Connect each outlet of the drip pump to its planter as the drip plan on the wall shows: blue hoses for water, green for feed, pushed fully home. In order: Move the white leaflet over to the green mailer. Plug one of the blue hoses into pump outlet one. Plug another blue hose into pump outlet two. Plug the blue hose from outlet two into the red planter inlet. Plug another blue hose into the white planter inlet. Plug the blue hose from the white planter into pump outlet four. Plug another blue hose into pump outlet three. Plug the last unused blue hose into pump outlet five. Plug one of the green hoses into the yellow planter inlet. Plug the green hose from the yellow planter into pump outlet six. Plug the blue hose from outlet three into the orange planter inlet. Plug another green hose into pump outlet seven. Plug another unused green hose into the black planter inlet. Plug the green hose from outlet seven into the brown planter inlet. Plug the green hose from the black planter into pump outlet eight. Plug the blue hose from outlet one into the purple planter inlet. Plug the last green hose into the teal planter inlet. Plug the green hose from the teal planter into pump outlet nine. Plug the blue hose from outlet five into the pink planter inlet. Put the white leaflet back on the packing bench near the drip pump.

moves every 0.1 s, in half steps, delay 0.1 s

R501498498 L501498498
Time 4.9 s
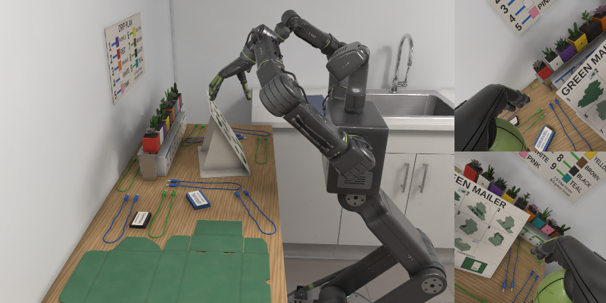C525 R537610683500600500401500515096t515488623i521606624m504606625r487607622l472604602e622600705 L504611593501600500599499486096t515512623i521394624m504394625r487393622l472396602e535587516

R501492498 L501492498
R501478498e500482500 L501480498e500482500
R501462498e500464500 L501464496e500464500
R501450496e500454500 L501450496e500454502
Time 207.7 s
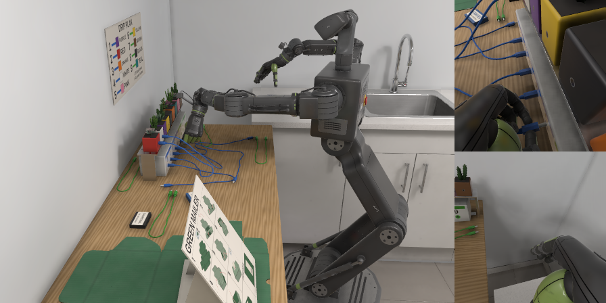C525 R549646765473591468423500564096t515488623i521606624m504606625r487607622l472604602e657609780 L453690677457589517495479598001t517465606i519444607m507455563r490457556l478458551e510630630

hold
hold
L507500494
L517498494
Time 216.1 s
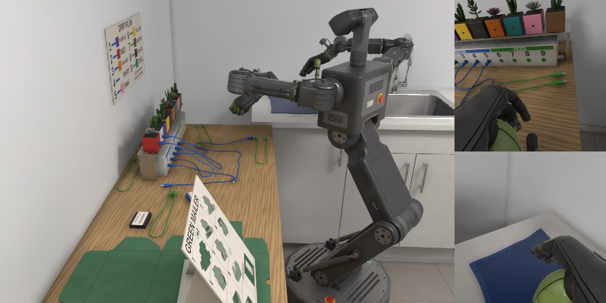C525 R607646794464591479449500586096t515488623i521606624m504606625r487607622l472604602e713608771 L515674730482590539591499542009t517470606i518436607m507456574r490460566l479461559e513616656

hold
hold
hold
hold
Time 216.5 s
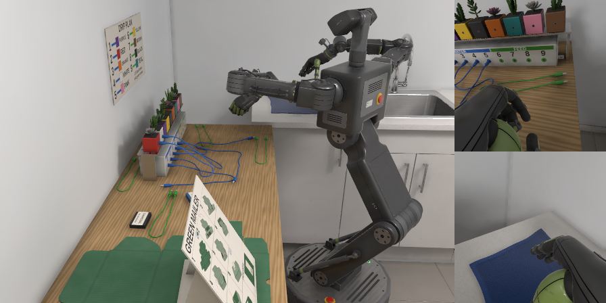C525 R608646794464591479449500586096t515488623i521606624m504606625r487607622l472604602e714609771 L516674730482590539591500542009t517470606i518436607m507456574r490460566l479461559e513616657

hold
hold
L461500509500494500500
L421502522500486500500
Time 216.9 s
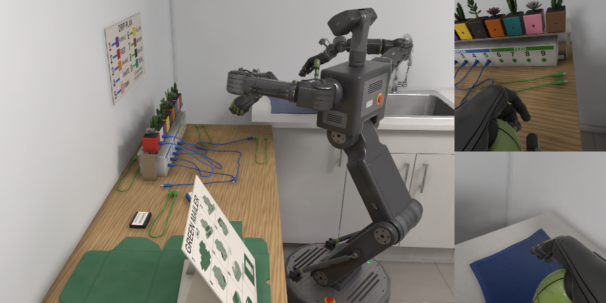C525 R608646794464591479449500586096t515488623i521606624m504606625r487607622l472604602e714609771 L515674730482591539591500543009t517470606i518436607m507456574r490460566l478461559e513616656

L401504525500484500500
L403506525500486500500e506502515
L406516520500488500500
L409528515502490501500
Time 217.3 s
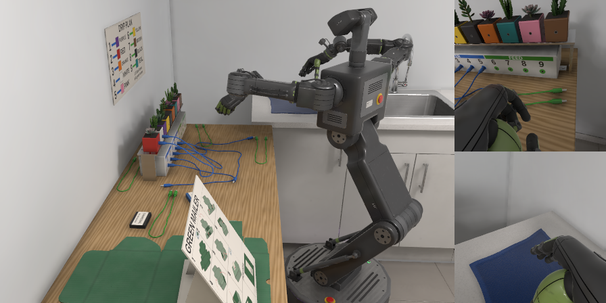C525 R607647794464591479449500586096t515488623i521606624m504606625r487607622l472604602e714609771 L494676736478591536585500552009t517470606i518436607m507456574r490460566l479461559e513618659

L416546509502494501500
L427556505
L455538500
L485512497
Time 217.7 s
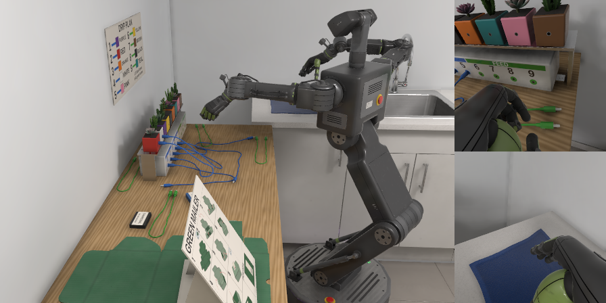C525 R607646794464591479449500586096t515488623i521606624m504606625r487607622l472604602e714609771 L477687739477591535583499556009t517470606i518436607m507456574r490460566l479461559e514625661

hold
L501498496
L497502497t500502500i499499500
L486520501500502500500e505504511
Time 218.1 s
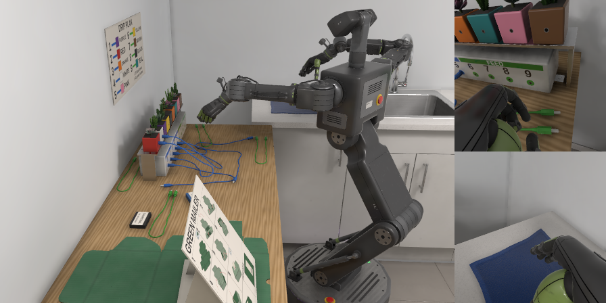C525 R608646794464591479449500586096t515488623i521606624m504606625r487607622l472604602e714609771 L476687739477590536583500555009t517470606i518435607m507456574r490460566l479461559e514625661

L479536505500506500500i500499500e506516515
L482536504
L494532499
L497516503
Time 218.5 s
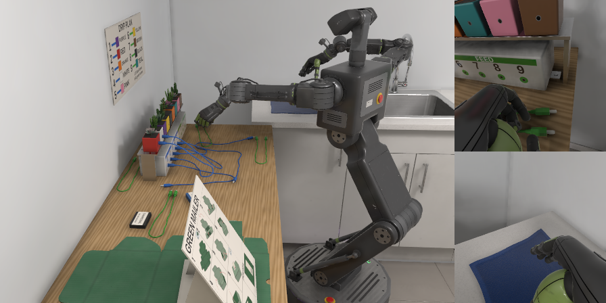C525 R607647794464591479449500586096t515488623i521606624m504606625r487607622l472604602e714609771 L473695740478591536585500553011t517472606i518434608m507456574r490460566l479461559e515629663

L497512507
L498508511
L499508513
hold
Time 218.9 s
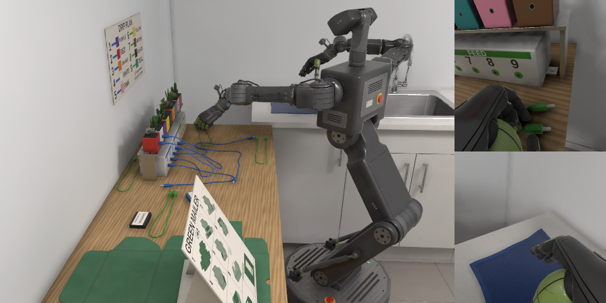C525 R608646794464591479449500586096t515488623i521606624m504606625r487607622l472604602e714609771 L472697742477590536585500553011t517472606i518434607m507456574r490460566l479461559e517631666

Lt500501501
hold
hold
L500498500
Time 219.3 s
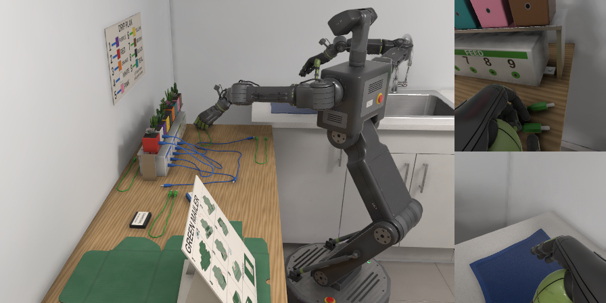C525 R608646794464591479449500586096t515488623i521606624m504606625r487607622l472604602e714609771 L472697743477590536585500553011t517471606i518434607m507456574r490460566l479461559e517631666

L498496500i499500501
L499496502t500501501
hold
L500500498
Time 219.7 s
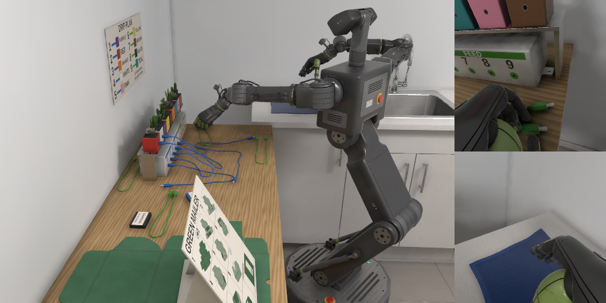C525 R608646794464591479449500586096t515488623i521606624m504606625r487607622l472604602e714609771 L472697744478590536585500553012t517472607i517434608m507456574r490460566l479461559e517631667

L500504498
L500506498
Lt500499500
Li500501500
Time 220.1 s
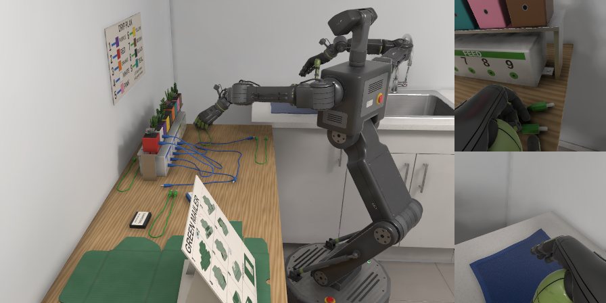C525 R608646794464591479449500586096t515488623i521606624m504606625r487607622l472604602e714609771 L472697744477590536585500553012t517472607i517434608m507456574r490460566l479461559e517631667

Lt500499499
hold
hold
hold
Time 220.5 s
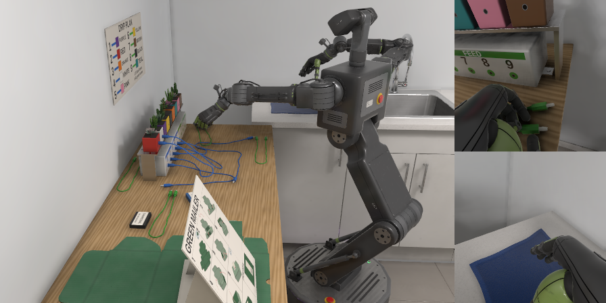C525 R608646794464591479449500586096t515488623i521606624m504606625r487607622l472604602e714608771 L472697743477590536585500553011t518471606i517435608m507456574r490460566l479461559e517631667

Lt500497500i500504500
Lt500496500i501505500
hold
Lt500497500i501505500
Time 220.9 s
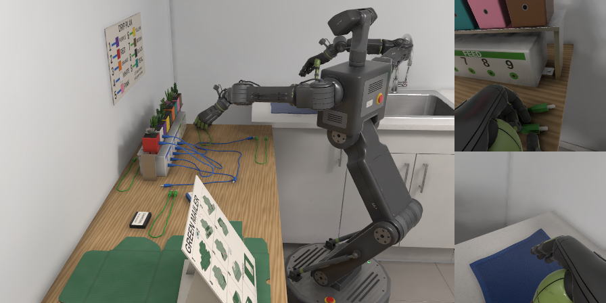C525 R608646794464591479449500586096t515488623i521606624m504606625r487607622l472604602e714609771 L472697743477590536585500553006t518468606i518438608m507456574r490460566l479461559e517631667

Li500505500
hold
Lt500501500i500501499
Lt500496498i501505497m500500498r500500499l500500499
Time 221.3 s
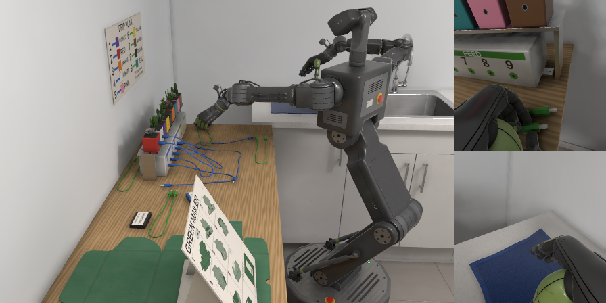C525 R608646794464591479449500586096t515488623i521606624m504606625r487607622l472604602e714609771 L472697743477590536585500553003t518467606i518441608m507456574r490460566l479461559e517631667

Lt501492497i502509496m500500497r500500497l501500497
Lt501490495i502510495m500500497
Li502510496m500500497r500500497l501499497
L501492498t500490496m500500497r500500497
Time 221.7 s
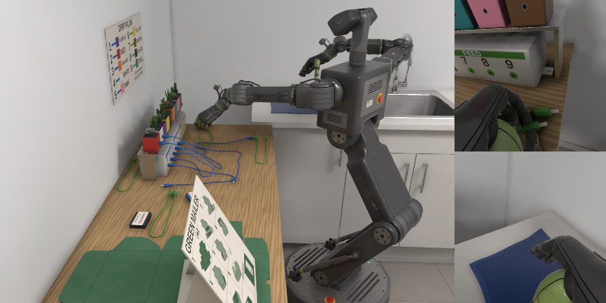C525 R608646794464591479449500586096t515488623i521606624m504606625r487607622l472604602e714609771 L472697743477590536585500553001t518466605i520443606m507456571r490460562l479460556e517631667

L501478498m500500497l500500498
L504464491500502500500i500509496m500500497r500500497l500500498
L510456479500506500500t500493497i499506498m500500497l500500498
Re500496500 L519444459500514500500t500495497i499504498m500500497r500499497l500499498e474458442
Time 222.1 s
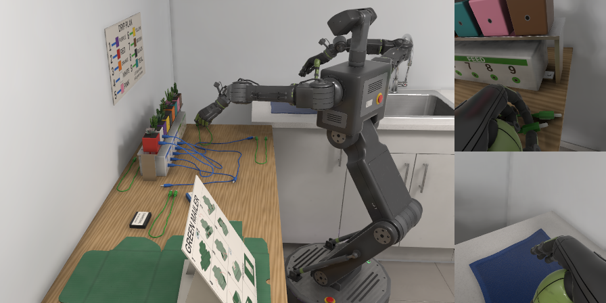C525 R608646794464591479449500586096t515488623i521606624m504606625r487607622l472604602e714609771 L473691742478590537586500551001t517466607i519443607m507456567r490460559l479460554e515628664

L527434440500520500500t501495497i501505498m500500497l500499498e468450415
L531428429500524500500e473450402
L533430429500526498500t501493497i501506497m500499498r499499499l500499499
L534434426500520498500t501492496i501507496r499499499l500499499
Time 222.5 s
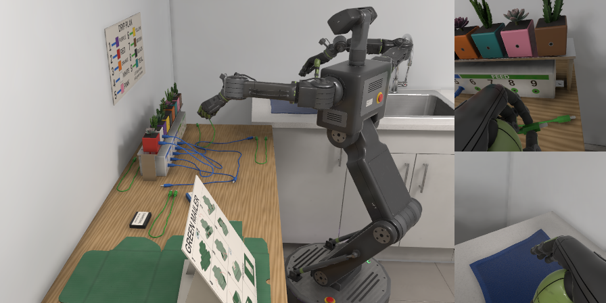C525 R607647794464591479449500586096t515488623i521606624m504606625r487607622l472604602e714609771 L479677728484590540593500536001t518466607i519443608m507456563r490459557l478459552e509617643

L531434423500512500500t501491495i501508495
L528440418500500500500t501490495i502509495r500499499
L525446414500490498500t501489494i502510495e506478429
L523448413500484498500e509478432
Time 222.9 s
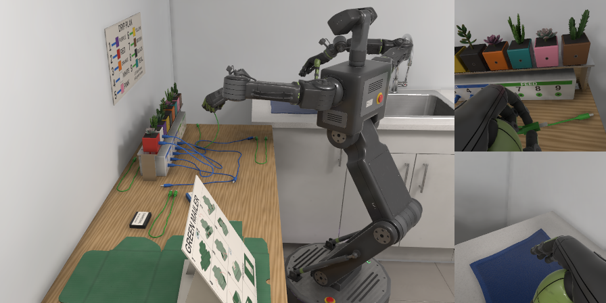C525 R608646794464591479449500586096t515488623i521606624m504606625r487607622l472604602e714608771 L486663711485590540594500535001t518466606i520444607m507455563r490457556l478458551e509612625

L520450411500482498500e512484436
L515456406500478498500e514492437
L506462402501472498500e518496434
L488476404503466495500
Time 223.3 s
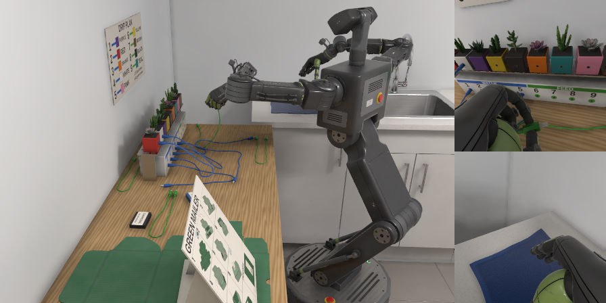C525 R608646794464591479449500586096t515488623i521606624m504606625r487607622l472604602e714608771 L488654692479590538587499550001t518466606i520444607m507455563r490457556l478458551e513610610

L470494406506458492500
L453512414508454492500t501490495i500509495
L443524423510452489500t500493497i499506497
L436528429510452491500t500495498i499504498
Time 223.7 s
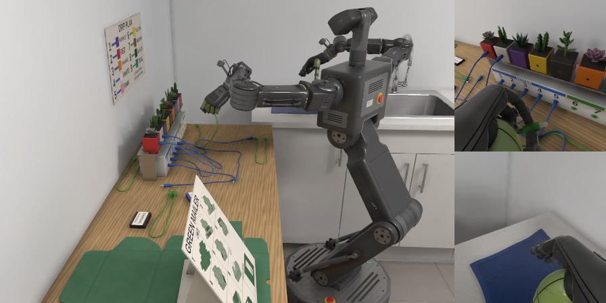C525 R608646794464591479449500586096t515488623i521606624m504606625r487607622l472604602e714608771 L479656673473589536566490575001t518466606i519444607m507455563r490457556l478458551e516614599

L435530431510452491500i501504498e508506482
L437528439508454492500
L435524451509458494500t500494497
L436520470505466497500t500493497i501506497
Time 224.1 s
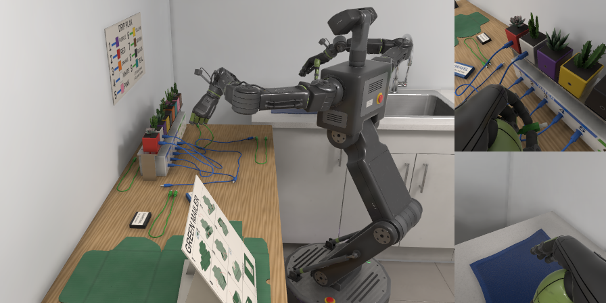C525 R607646794464591479449500586096t515488623i521606624m504606625r487607622l472604602e714608771 L464662660466589532536481591002t518466607i519443608m507455563r490457556l478458551e517615598

L440512489502476500500t501494497i501505497
L461502501500486500500t501493497i501506497
Lt501492496i501507496
L502496500
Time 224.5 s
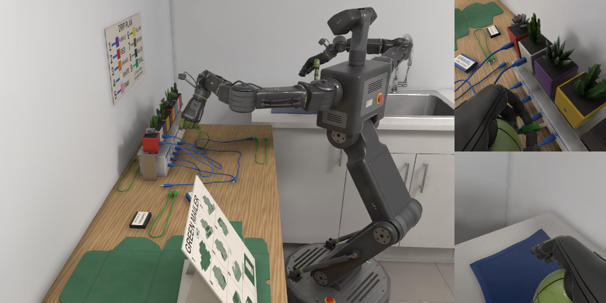C525 R607646794464591479449500586096t515488623i521606624m504606625r487607622l472604602e714608771 L455664659464589528524480595001t518466607i519444607m507455563r490457556l478458551e514615603

Lt500495498i501504498
hold
hold
hold
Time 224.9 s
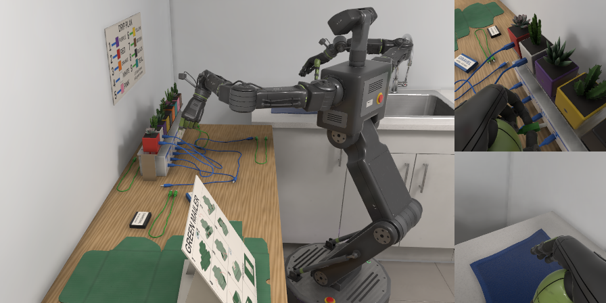C525 R607646794464591479449500586096t515488623i521606624m504606625r487607622l472604602e714608771 L455664659464589528524480595002t518466607i519443608m507455563r490457556l478458551e515615603

L500498502
hold
hold
hold
L496496501500488498500
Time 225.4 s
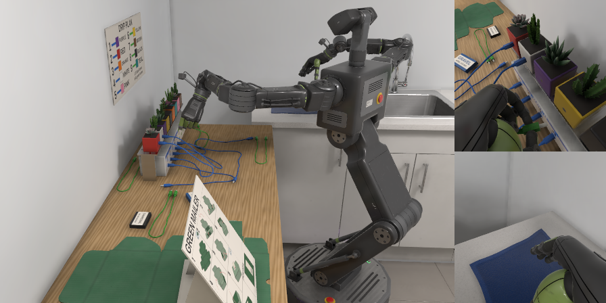C525 R607646794464591479449500586096t515488623i521606624m504606625r487607622l472604602e714608771 L455664659464589528524480595002t518466607i519443608m507455563r490457556l478458551e514615603

L488494503499478494500
L485494506500474492500
L484496504501472494500
L484496504499474494500
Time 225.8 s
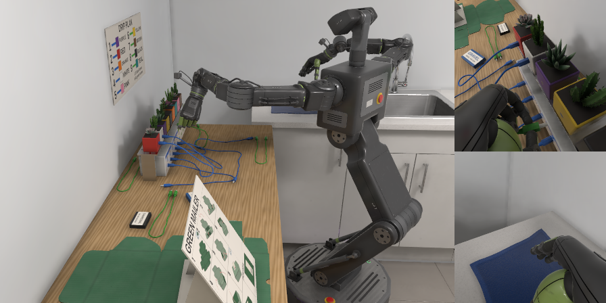C525 R607646794464591479449500586096t515488623i521606624m504606625r487607622l472604602e714608771 L452663660463590522508479597002t518466607i519443608m507455563r490457556l478458551e512614611

L486494503499476494500
L492496502499484496500
hold
Lt500495497
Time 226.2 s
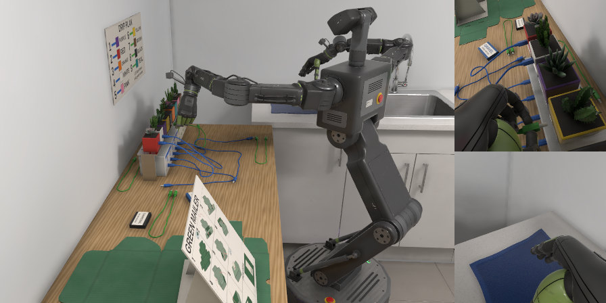C525 R607646794464591479449500586096t515488623i521606624m504606625r487607622l472604602e714608771 L449663660464592516493480598002t518466607i519443608m507455563r490457556l478458551e510614617

hold
hold
hold
L496500499500502500500
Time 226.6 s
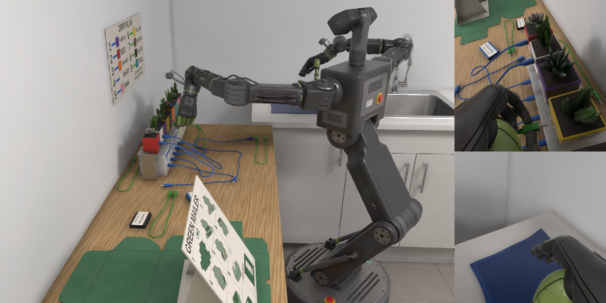C525 R607646794464591479449500586096t515488623i521606624m504606625r487607622l472604602e714608771 L450663660464592516493480598002t518466606i519443608m507455563r490457556l478458551e510614617

L490500500500504500500
L490500500
L492498500
L494492501
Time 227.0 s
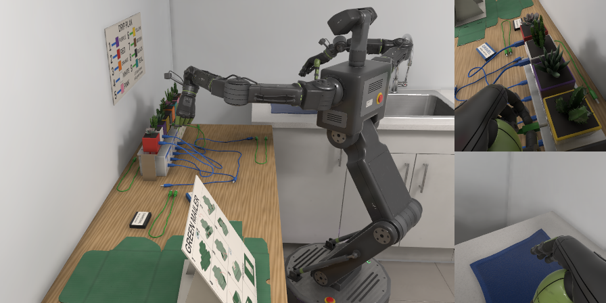C525 R607646794464591479449500586096t515488623i521606624m504606625r487607622l472604602e714608771 L447664661464592517495480598002t518466606i519443608m507455563r490457556l478458551e510614618

L498488500
L500496498
L499506496t500495498
L497504497
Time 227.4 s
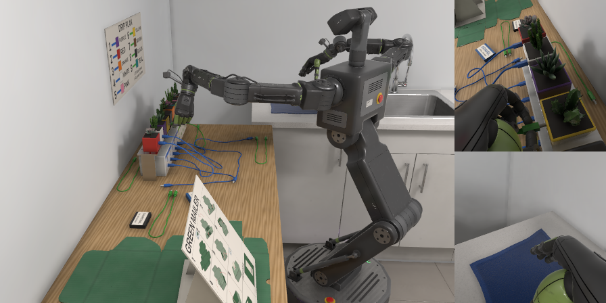C525 R607646794464591479449500586096t515488623i521606624m504606625r487607622l472604602e714608771 L447663661464592517495480598002t518466606i519443608m507455563r490457556l478458551e510614619

L496496499i501505498
L496494501
Lt501494497i501507497
Lt501492497i501508496
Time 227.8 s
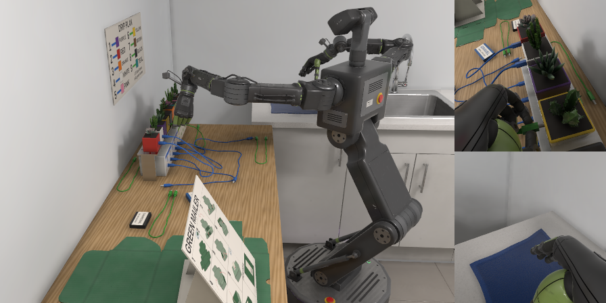C525 R608646794464591479449500586096t515488623i521606624m504606625r487607622l472604602e714608771 L446663661464592517495480598002t517466606i519443608m507455563r490457556l478458551e510614619

Lt501491496i501509495
Lt502488494i502511494
L496498501t503481488i504518488m500500501r500500501l500501501
L492498500502502500500t504477485i505521485
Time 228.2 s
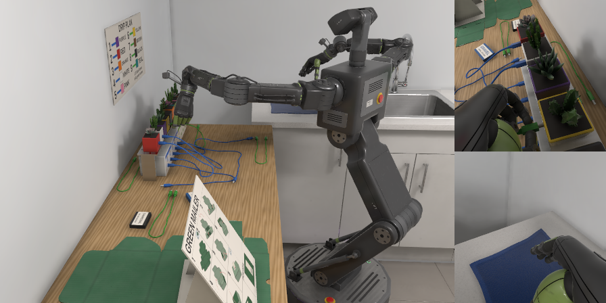C525 R608646794464591479449500586096t515488623i521606624m504606625r487607622l472604602e714608771 L446663661464592517495480598001t517465606i519443608m507455563r490457556l478458551e510614620

L488498501t504477485i505522484
L486498501m500500499r500499499l500499499
L486498501e499490513
L482498502e499492513
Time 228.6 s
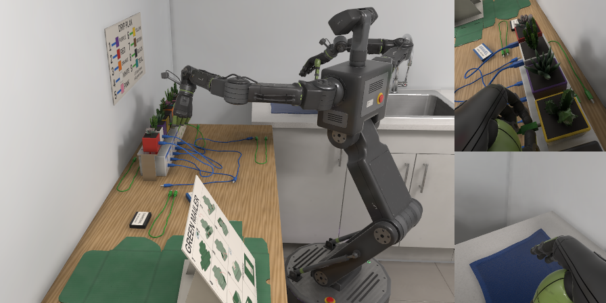C525 R608646794464591479449500586096t515488623i521606624m504606625r487607622l472604602e714608771 L445663661465592517495480598000t516464606i518443608m507455563r490457556l478458551e510613621

L480496503
L478496503
L478496503
L478496503
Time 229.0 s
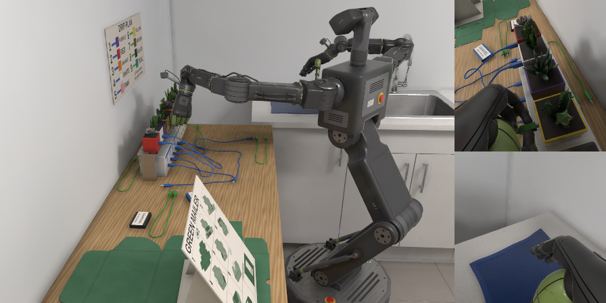C525 R608646794464591479449500586096t515488623i521606624m504606625r487607622l472604602e714608771 L444663661465592517495480598000t514463605i518442609m507455563r490457556l478458551e510613622

L481494505
L482494504500502502500
L490496500500506502500
L497498497500512502500t506483490i504519488
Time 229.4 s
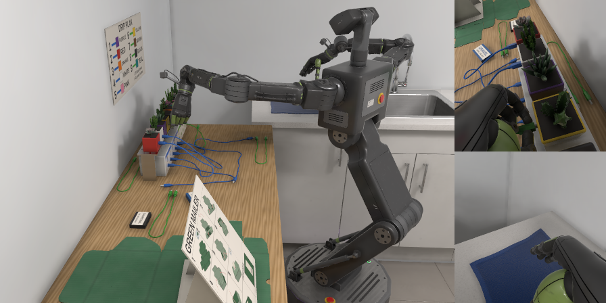C525 R608646794464591479449500586096t515488623i521606624m504606625r487607622l472604602e714608771 L444663661465592517496480598000t513463605i518442609m507455563r490457556l478458551e510613621

L498498499t502494497i501507497
Lt499501500i500499500
Lt499503500i499497500
Lt500505501i500495500
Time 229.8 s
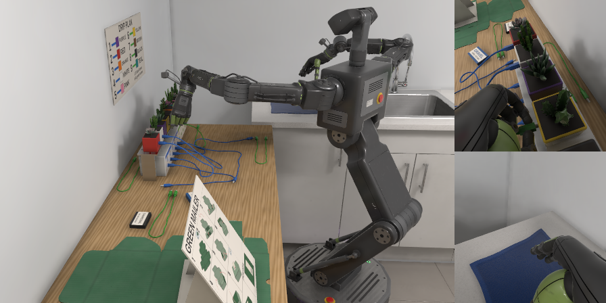C525 R608646794464591479449500586096t515488623i521606624m504606625r487607622l472604602e714608771 L444663661465592519501480598001t513465606i518441609m507455563r490457556l478458551e510613620

Lt502507500i499493499m500501505r500502503l501502503
L503498497t504504501i500495499m500502507r500501503l501503505
Li500499499m500501509r500502506l500501503
Lr500501504l500501505
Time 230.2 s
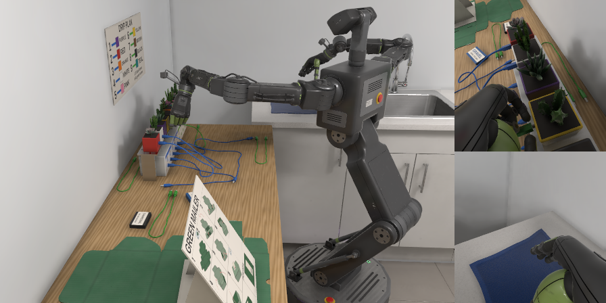C525 R607646794464591479449500586096t515488623i521606624m504606625r487607622l472604602e714608771 L443663661465592519501480598010t516471606i518434608m507457568r490458559l478460554e510613619

L508494498501504504500t501499500m499499504
L512490499500508508500r500500502l501501504
L514488497501508512500r500500502l501500502
L514490497500508510500m500500501r500500502
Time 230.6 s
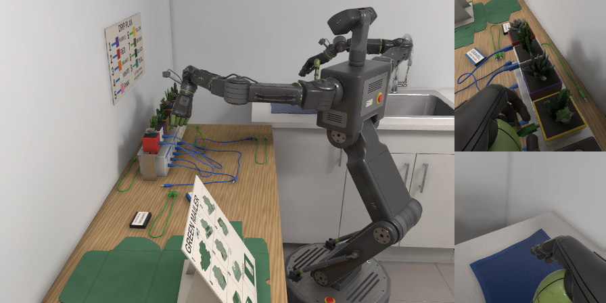C525 R607646794464591479449500586096t515488623i521606624m504606625r487607622l472604602e714608771 L445662661462590520505480598009t517470607i518436608m506456573r490459563l478461559e511613615

L510494498501506506500r500500502
L506496499
hold
Lr500501501
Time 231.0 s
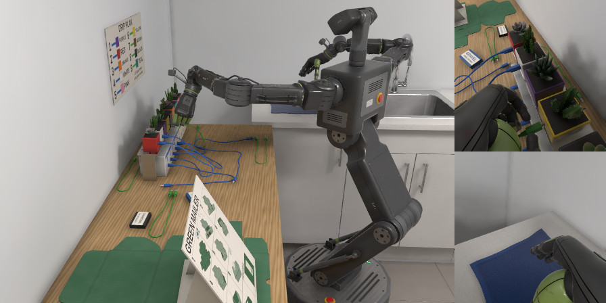C525 R607646794464591479449500586096t515488623i521606624m504606625r487607622l472604602e714608771 L446661661459588523509480597009t517470606i518436608m506457574r490459565l479461559e511613613

L500500498500498500500
L498506499500496500500
L496514499500496500500
L498516499
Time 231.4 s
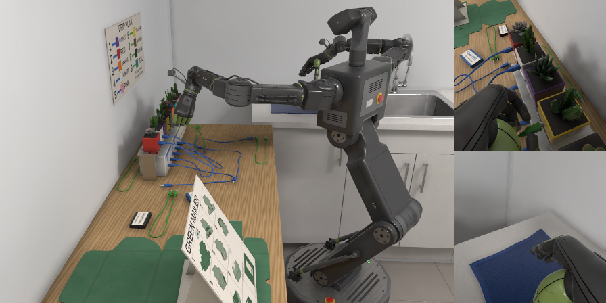C525 R607646794464591479449500586096t515488623i521606624m504606625r487607622l472604602e714608771 L446662661459589522507480598009t517470606i518436608m506457574r490460566l479461559e511614614

L500514498
hold
hold
L502498500t500495500i500505500
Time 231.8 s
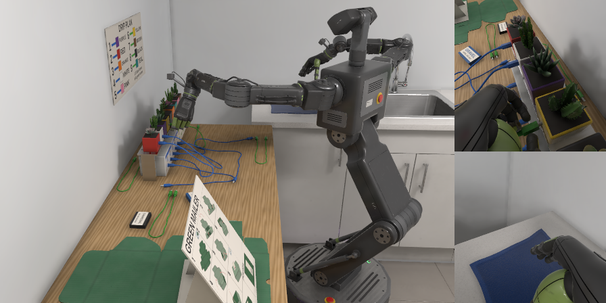C525 R607646794464591479449500586096t515488623i521606624m504606625r487607622l472604602e714608771 L445665661459589522507480598009t517470607i518436608m506457574r490460566l479461559e511615614

hold
Li501505500
Lt501503500i501505500
Li501505500
